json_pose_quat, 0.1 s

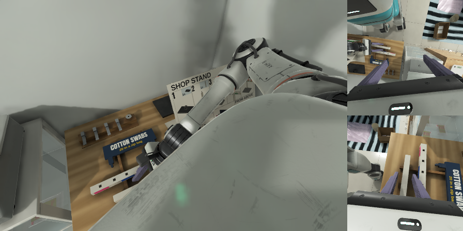R 306 -71 31, 19 54 -82, 94 -33 0, 50. L 329 174 462, 0 0 -100, 0 100 0, 128. Base. Head -46 50. Camera 124 -55 574, 45 -46 -76, -72 -70 0
{"right": {"position": [0.306, -0.071, 0.031], "rotation": [0.172, -0.777, -0.553, -0.245], "gripper": 0.050}, "left": {"position": [0.329, 0.174, 0.462], "rotation": [0.000, 0.000, 1.000, 0.000], "gripper": 0.128}, "base": [0.000, 0.000, 0.000], "head": [-0.797, 0.867]}

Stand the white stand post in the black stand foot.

{"right": {"position": [0.306, -0.070, 0.026], "rotation": [0.172, -0.778, -0.553, -0.245]}}
